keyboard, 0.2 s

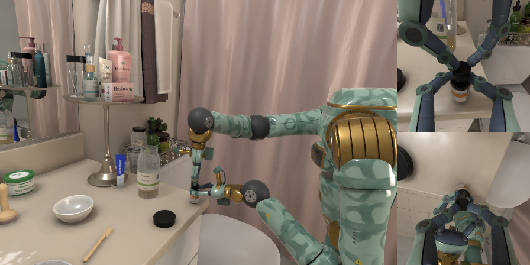R 12 295 604, 0 100 0, 18 0 98, 8, tips 0 -10 95, 0 9 95. L 12 319 606, -82 25 51, 53 0 85, 9, tips 0 8 93, 0 -13 96. Camera 359, 2 25 97, 100 -7 0

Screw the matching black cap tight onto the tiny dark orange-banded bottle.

R> x8 thumb 0 1 -1 index 0 -1 -2 L> x9 index 0 -1 -3
